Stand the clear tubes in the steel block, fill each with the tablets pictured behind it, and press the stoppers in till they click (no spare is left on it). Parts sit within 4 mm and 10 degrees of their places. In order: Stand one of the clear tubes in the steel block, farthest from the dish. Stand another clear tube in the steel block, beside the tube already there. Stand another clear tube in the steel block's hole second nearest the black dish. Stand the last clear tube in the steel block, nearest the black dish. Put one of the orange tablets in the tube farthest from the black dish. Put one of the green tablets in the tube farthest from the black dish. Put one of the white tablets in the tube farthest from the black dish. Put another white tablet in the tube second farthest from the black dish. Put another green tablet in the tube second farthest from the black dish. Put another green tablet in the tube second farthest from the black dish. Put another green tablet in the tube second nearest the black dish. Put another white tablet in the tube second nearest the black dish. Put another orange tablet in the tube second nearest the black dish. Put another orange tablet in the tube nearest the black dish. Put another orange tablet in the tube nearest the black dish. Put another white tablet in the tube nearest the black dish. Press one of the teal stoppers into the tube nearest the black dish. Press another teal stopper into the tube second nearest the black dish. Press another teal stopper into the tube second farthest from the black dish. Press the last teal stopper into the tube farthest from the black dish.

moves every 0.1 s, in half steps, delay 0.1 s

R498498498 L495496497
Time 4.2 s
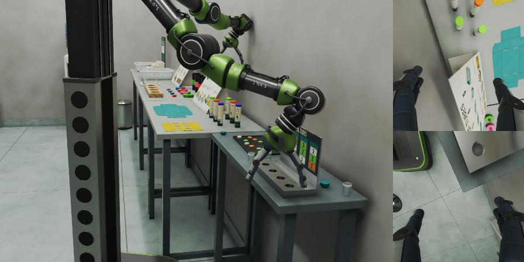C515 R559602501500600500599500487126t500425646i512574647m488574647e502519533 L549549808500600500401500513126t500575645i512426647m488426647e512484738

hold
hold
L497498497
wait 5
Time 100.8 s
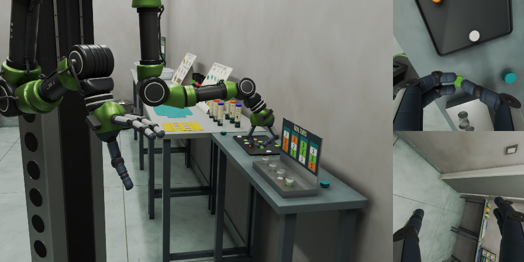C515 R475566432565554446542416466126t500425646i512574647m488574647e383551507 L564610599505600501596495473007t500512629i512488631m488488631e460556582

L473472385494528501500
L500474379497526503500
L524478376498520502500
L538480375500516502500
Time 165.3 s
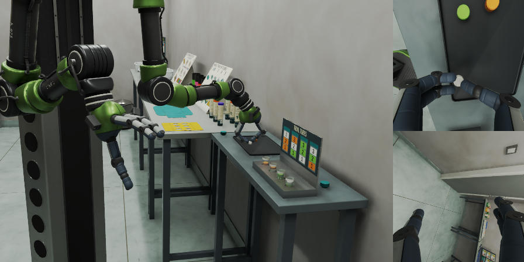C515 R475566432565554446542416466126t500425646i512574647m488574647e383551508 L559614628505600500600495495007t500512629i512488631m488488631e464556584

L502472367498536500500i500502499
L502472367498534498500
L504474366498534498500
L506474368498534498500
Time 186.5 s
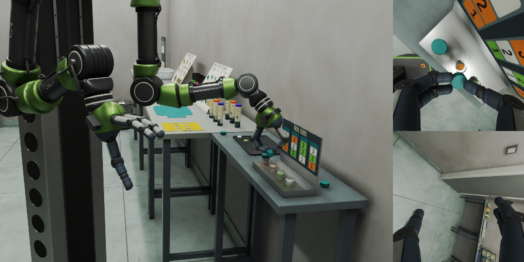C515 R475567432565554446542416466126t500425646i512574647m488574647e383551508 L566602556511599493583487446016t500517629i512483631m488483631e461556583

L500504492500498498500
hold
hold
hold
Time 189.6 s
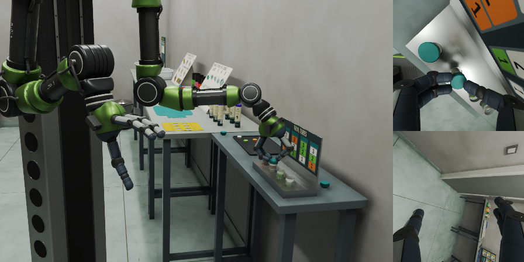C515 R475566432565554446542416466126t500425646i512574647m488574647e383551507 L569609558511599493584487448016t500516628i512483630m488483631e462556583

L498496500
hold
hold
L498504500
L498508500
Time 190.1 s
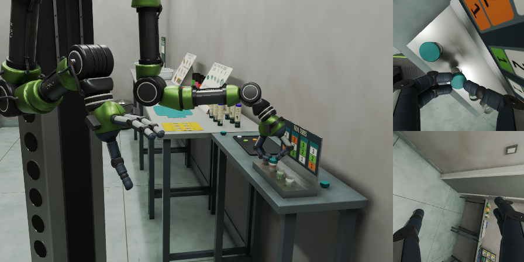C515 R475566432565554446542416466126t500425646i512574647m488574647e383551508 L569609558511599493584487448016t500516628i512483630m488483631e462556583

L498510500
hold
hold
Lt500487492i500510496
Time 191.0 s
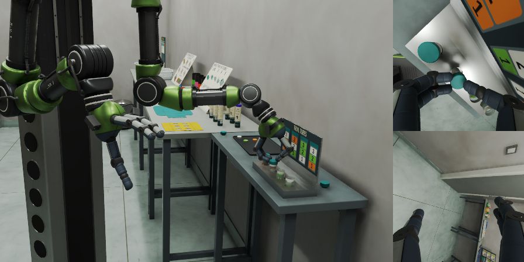C515 R475566432565554446542416466126t500425646i512574647m488574647e383551508 L569610558511599493584487448016t500516628i512483631m488483631e462556583

L498468500t500503500i500497500m500497500
L499448496500504500500t500506500i500494500m500494500
L500430492500510500500t500511501i500490500m500490500
L508408480502522502500
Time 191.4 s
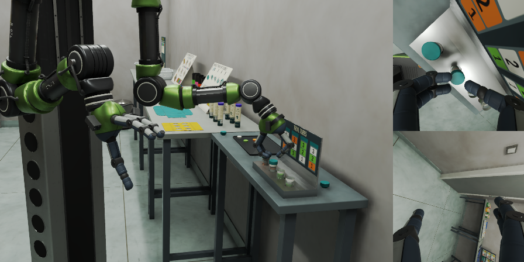C515 R475566432565554446542416466126t500425646i512574647m488574647e383551508 L569604558511599493584487447025t500521629i512479631m488479631e463556583

L516394472502532502500m500495499
L528386467503536503500
L540388469503534503500
L560398475503532503500t500501500
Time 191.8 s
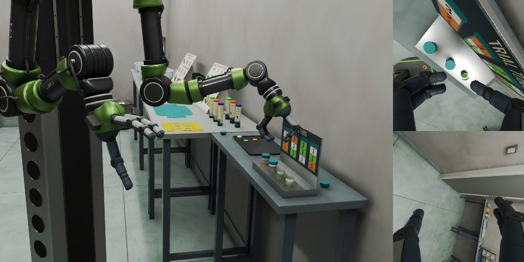C515 R475566432565554446542416466126t500425646i512574647m488574647e383551508 L572586553509599493573489433039t500528629i512472631m488472631e474555581

L578412481501528504500
L597438487501528506500
L610462490501528506500
L611492492503526503500
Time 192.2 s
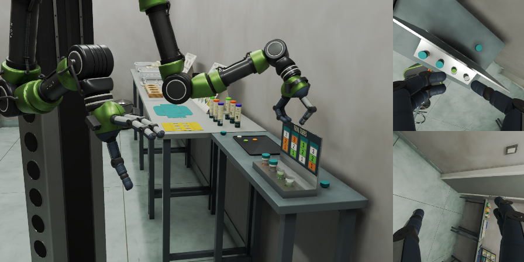C515 R475566432565554446542416466126t500425646i512574647m488574647e383551508 L586573550505600493561492421040t500529629i512472631m488472630e496550578

L603518492502524502500
L579554487500522500500
L555582478500522498500
L525608472497520495500
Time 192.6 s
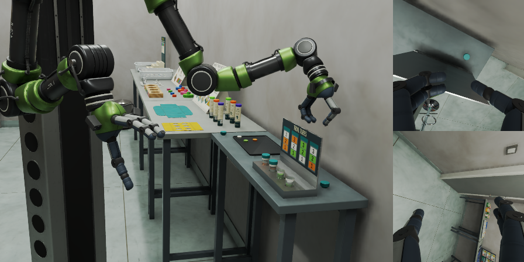C515 R475566432565554446542416466126t500425646i512574647m488574647e383550508 L603577548502600494549494413040t500529629i512472631m488472630e510543577

L506620470496518493500
L498624470494518493500
L502618473493518495500
L509602476493516497500
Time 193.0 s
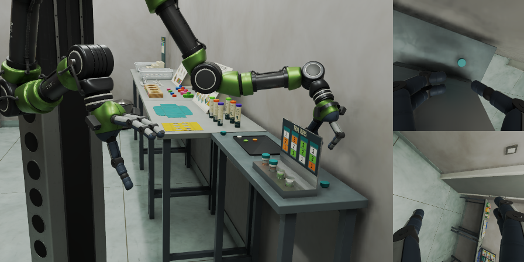C515 R475566432565554446542416466126t500425646i512574647m488574647e383550508 L605597543504600491539491408040t500529629i512472631m488472630e511542576

L512584481495514497500
L510562488
L503544495498504498500
L500522498
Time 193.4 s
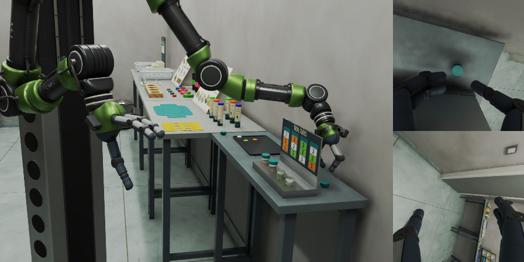C515 R475567432565554446542416466126t500425646i512574647m488574647e383550508 L607612540504599488532488406040t500529629i512472631m488472630e517539575

hold
hold
L498498500
hold
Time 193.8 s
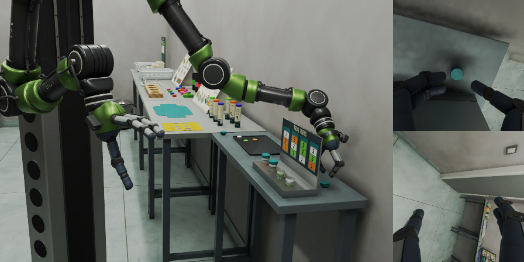C515 R475566432565554446542416466126t500425646i512574647m488574647e383550508 L607614540504599488532487406040t500529629i512472631m488472630e517538575

hold
hold
L498518500t500495500i500505500m500505500
L498538500
L498542500500502498500t500495500i500505500m500505500
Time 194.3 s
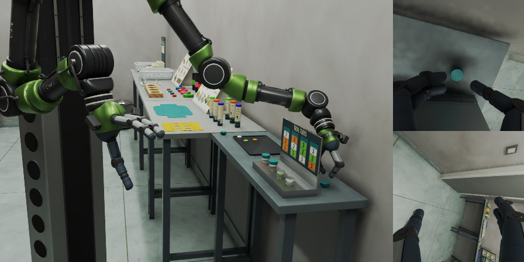C515 R475566432565554446542416466126t500425646i512574647m488574647e383550508 L607616540504599488532487406033t500526629i512475631m488475630e518537575

L498530500t500495500i500505500m500505500
L498514500t500495500i500505500m500505500
L498504500t500495500i500505500m500505500
Lt500495500i500505500m500505500
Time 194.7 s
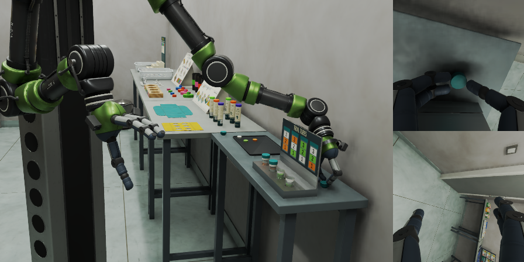C515 R475566432565554446542416466126t500425646i512574647m488574647e383550508 L608621540504599487531487406022t500520629i512481631m488481630e520536575

Lt500495500i500505500m500505500
Lt500495500i500505500m500502500
Lt500499500i500501500
Lt500495497i500504498m500503498
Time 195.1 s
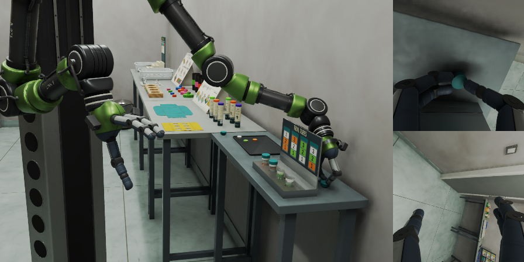C515 R475566432565554446542416466126t500425646i512574647m488574647e383550508 L608620540505599487531487406016t500517630i512483631m488484631e520536575

Lt500491494i500507496m500507497
L498492500t500487491i500510494m500510495
L498482498t500488492
L499468486502494502500t500487492
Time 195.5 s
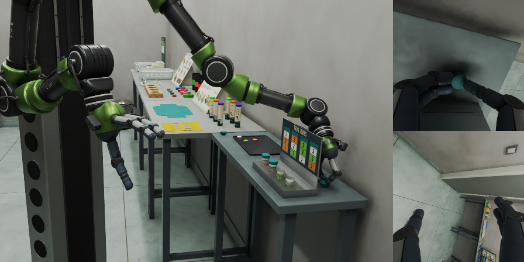C515 R475567432565554446542416466126t500425646i512574647m488574647e383550508 L608620540504599487531487406016t500517629i512483631m488483631e519537575

L501462469504490501500
L507460437509480502500
L513460409513474501500
L520458385513470503500
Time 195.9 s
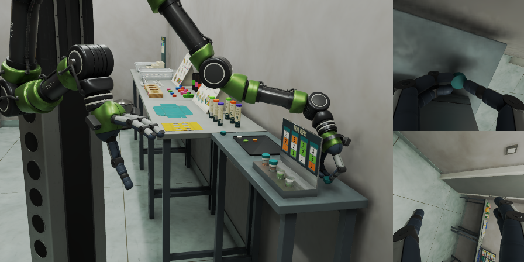C515 R475566432565554446542416466126t500425646i512574647m488574647e383550508 L609614531504600492540491409016t500517629i512483631m488483631e518537570

L522458376513470503500
L519456381511472502500
L507456390508472500500
L474456407506472499500
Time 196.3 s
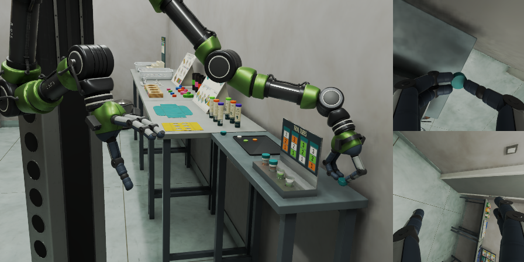C515 R475567432565554446542416466126t500425646i512574647m488574647e383550508 L613607511503600500555498416016t500517629i512483631m488483631e524529558

L439456427505468497500
L403462460505468495500
L384466494503468493500
L383474538499472494500
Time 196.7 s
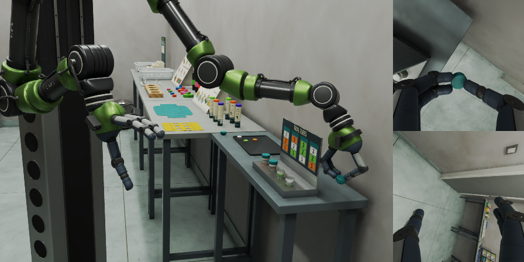C515 R475566432565554446542416466126t500425646i512574647m488574647e383550508 L600600502505600503569499427016t500517629i512483631m488483631e510539556

L391480573495478495500
L407488600491482496500
L419496616489486496500
L426504620489486496500
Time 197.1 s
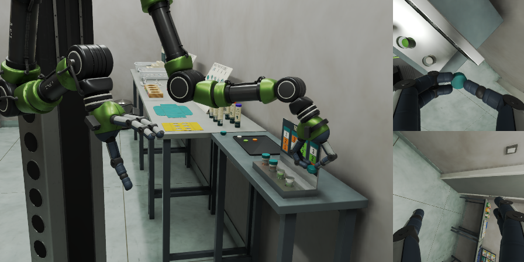C515 R475566432565554446542416466126t500425646i512574647m488574647e383550508 L583598516509600500577493436016t500517629i512483631m488483631e490551569

L431510617489484498500
L436516602491484498500
L446518583491484498500
L459522558494488499500
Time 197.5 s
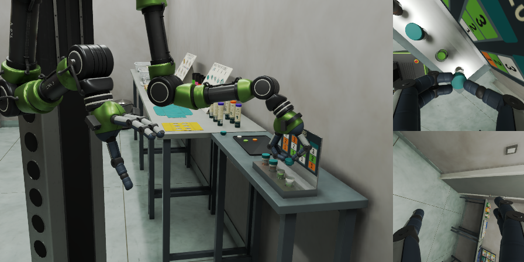C515 R475566432565554446542416466126t500425646i512574647m488574647e383550508 L573600534511599494582488444016t500517629i512483631m488483631e473555579

L473522537496492499500
L485516518
L493508508500498500500
hold
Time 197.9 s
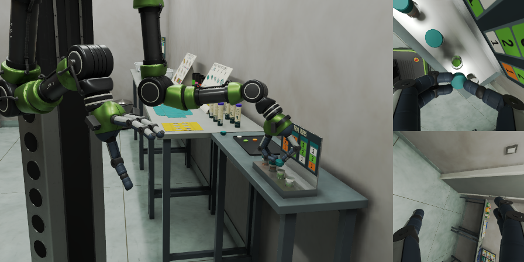C515 R475567432565554446542416466126t500425646i512574647m488574647e383551508 L569603538511599493584487447016t500517629i512483631m488483631e467556581

hold
hold
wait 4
L505508513t500488493i500511494
L511518524
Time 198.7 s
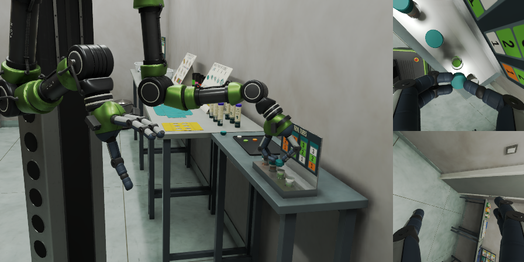C515 R475567432565554446542416466126t500425646i512574647m488574647e383551508 L570603538511599493584487447016t500517629i512483631m488483631e468556581

L514524528
L511522522
L505518513
L501514506
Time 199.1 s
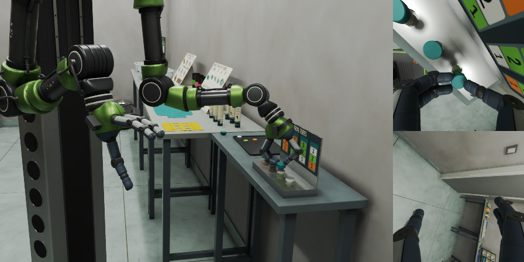C515 R475566432565554446542416466126t500425646i512574647m488574647e383551508 L572607542511599493584487448016t500517629i512483631m488484631e469555581

L498512502
L498512500
L498518500
L498524500
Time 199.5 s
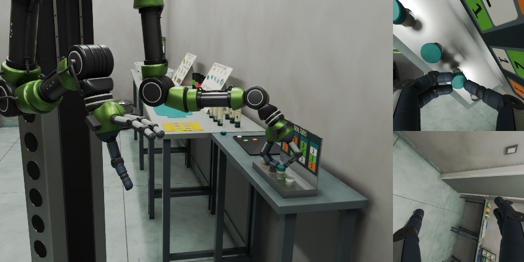C515 R475566432565554446542416466126t500425646i512574647m488574647e383551508 L572609542511599493584487448016t500517629i512483631m488483631e469555581

L497530503
L495536503
L495536503
hold
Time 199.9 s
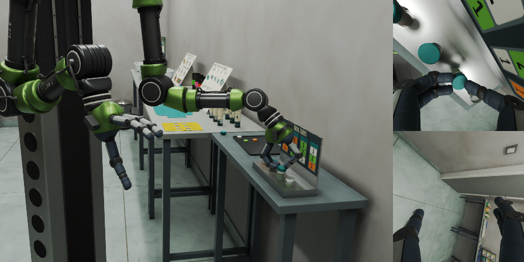C515 R474566432565554446541416466126t500425646i512574647m488574647e383550508 L572610542513599492584485448016t500518628i512484630m488484629e469555581

L495534503
L495532503
L495518503t500486494i500509497
L495506503
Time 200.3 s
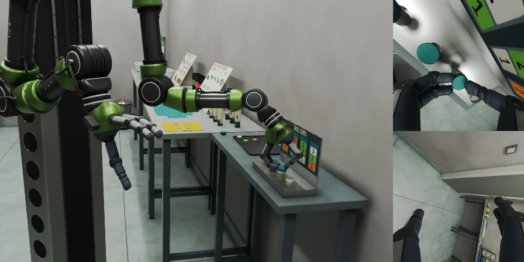C515 R474566432565554446541416466126t500425646i512574647m488574647e383550508 L572610542513599492584485448016t500518628i512484629m488484629e469555581

L495496503
L496488501
L496488501
hold
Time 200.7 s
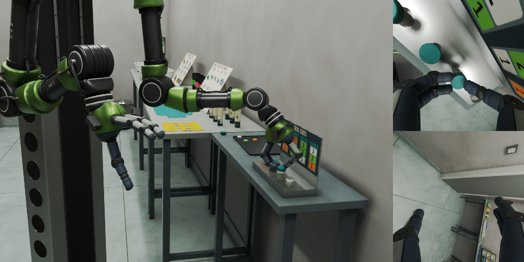C515 R475567432565554446542416466126t500425646i512574647m488574647e383551507 L572609542511599493584487448016t500517629i512483631m488483631e468556581

hold
hold
Li500511494m500511494
hold
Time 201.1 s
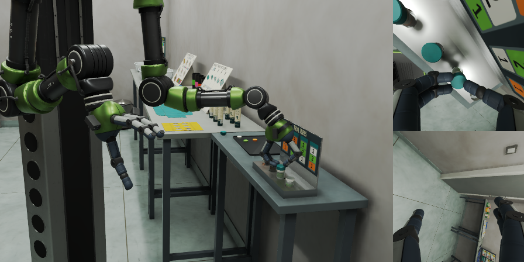C515 R475566432565554446542416466126t500425646i512574647m488574647e383551508 L572609542511599493584487448016t500517629i512483631m488483631e468556581

hold
hold
L498504500
L498508500
L498510500
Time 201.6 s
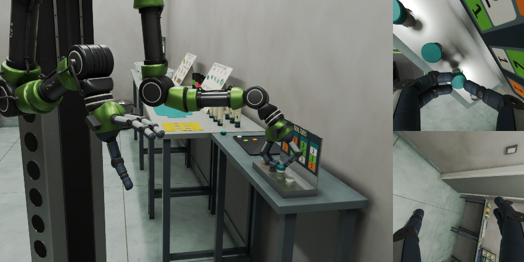C515 R475566432565554446542416466126t500425646i512574647m488574647e383550508 L572609542511599493584487448016t500517629i512483631m488483631e468555581

hold
hold
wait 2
L498498502t500494497i500506497m500506497
L498492502t500500499i500501500m500501500
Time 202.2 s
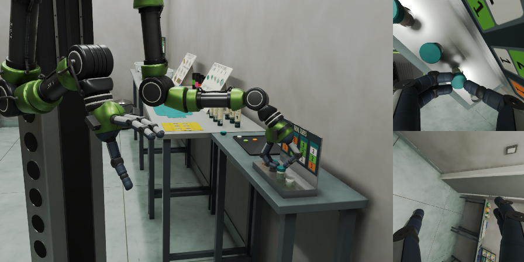C515 R475566432565554446542416466126t500425646i512574647m488574647e383551508 L572610542511599493584487448016t500517629i512484631m488483631e469555581

L498480500t500502500i500498500m500498500
L497470503t500503500i500497500m500497500
L495462507t500505500i500494500m500494500
L492464520t500510501i500489500m500490500
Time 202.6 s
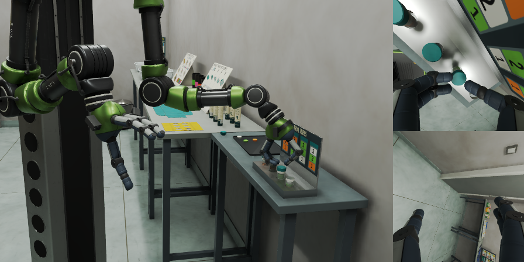C515 R475566432565554446542416466126t500425646i512574647m488574647e383551508 L572606543511599493584487447022t500520629i512481631m488481631e468556581

L488476548502500502500t500509501
L481490580
L472500608503502503500
L466504628501502504500
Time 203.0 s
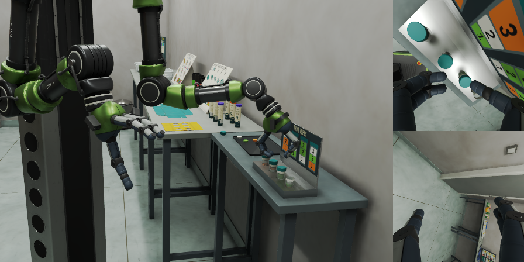C515 R475567432565554446542416466126t500425646i512574647m488574647e383551508 L569603554510599494584488447039t500528630i512472631m488473631e464556583

L466506636501504504500
L467508638503502503500
L466508636503502503500
L468508636503502503500
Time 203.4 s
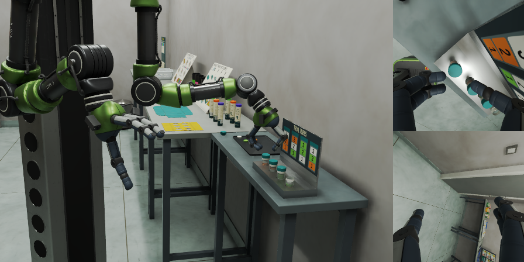C515 R475566432565554446542416466126t500425646i512574647m488574647e383551508 L564604577508600494584490446039t500529630i512472631m488472631e459556583

L469508638503502503500
L469508638
L469508638502502502500
L467508638
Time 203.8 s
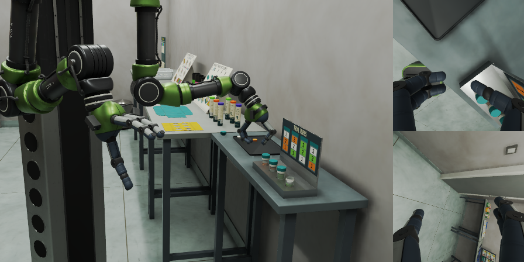C515 R475566432565554446542416466126t500425646i512574647m488574647e383551508 L559606600507600495583492445039t500529630i512472631m488472631e460556582

L467506638
L465506639502502502500
L466506636
L464508637500502500500
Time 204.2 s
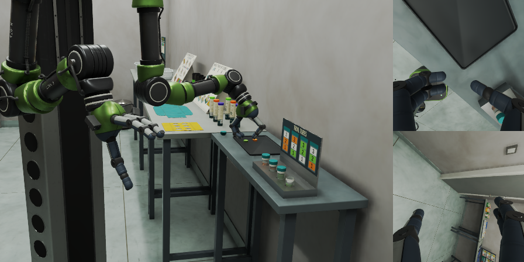C515 R475566432565554446542416466126t500425646i512574647m488574647e383551508 L553607624506600495582492444039t500529630i512472631m488472631e466556585

L466510636500502500500
L465510639500502500500
L464510637500502500500
L462508637500502498500
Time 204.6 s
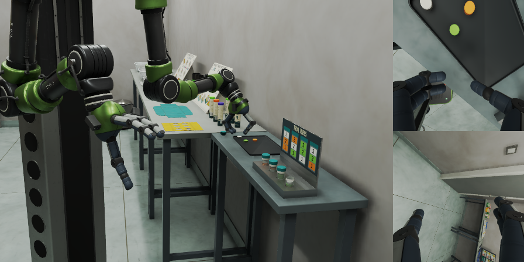C515 R475566432565554446542416466126t500425646i512574647m488574647e383551508 L547609647507600494582491443039t500529630i512472631m488472631e473554595

L464506637500502498500
L464504637501504496500
L464502635
L463500631499502496500
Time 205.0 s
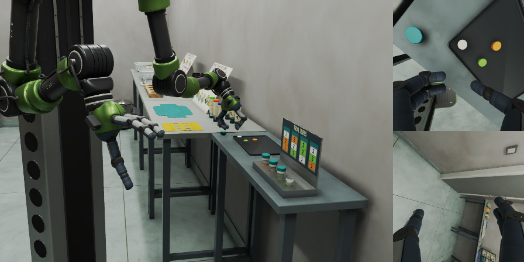C515 R475566432565554446542416466126t500425646i512574647m488574647e383551508 L541610670509599493580489441039t500529630i512472631m488472631e479550610

L466500616
L470504599500502498500
L478512568500502498500
L487518544
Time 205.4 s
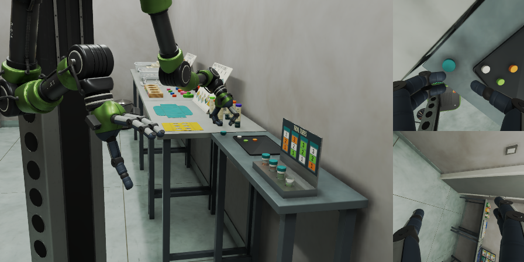C515 R475566433565554446542416466126t500425646i512574647m488574647e383551508 L536612688510599492580487441039t500529630i512472631m488472631e482543625

L492514520
hold
hold
hold
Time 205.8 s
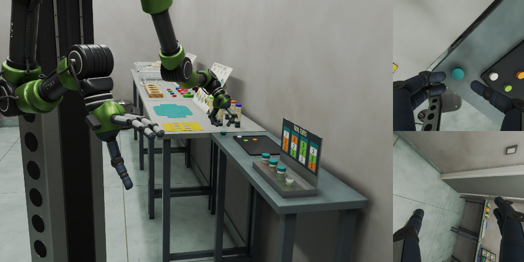C515 R475566432565554446542416466126t500425646i512574647m488574647e383551508 L535613691511599492579487441039t500529630i512472631m488472631e482542628

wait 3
L500520498t500495500i500506500m500505500
L499540496
L499544496t500495500m500505500
L500532498t500495500i500506500m500505500
